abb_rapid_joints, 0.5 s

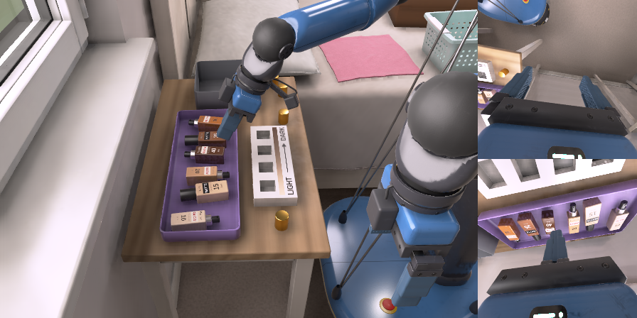R joints -36 11 80 -14 -70 37, 519 35 101, 43 2 -90, -2 100 1, 0. L joints 42 -8 122 0 -113 -41, 299 409 190, 0 0 -100, 0 100 0, 94. Torso joints 740. Base. Camera 486 694 626, 1 -74 -67, -100 1 -2
T_ROB_R: MoveAbsJ [-35.7,11.0,80.0,-14.4,-70.0,37.3], vmax, fine, tool0;
T_ROB_R: g_MoveTo 0.0;
T_ROB_L: MoveAbsJ [41.6,-8.1,121.7,0.1,-113.5,-41.5], vmax, fine, tool0;
T_ROB_L: g_MoveTo 94.0;
Set_torso [740.3];
Set_base [0.0,0.0,0.0];

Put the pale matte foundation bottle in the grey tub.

T_ROB_R: MoveAbsJ [-38.4,18.3,67.4,-13.4,-64.0,38.4], vmax, fine, tool0;
T_ROB_R: g_MoveTo 40.0;
T_ROB_L: MoveAbsJ [41.7,-8.0,121.5,0.1,-113.4,-41.5], vmax, fine, tool0;
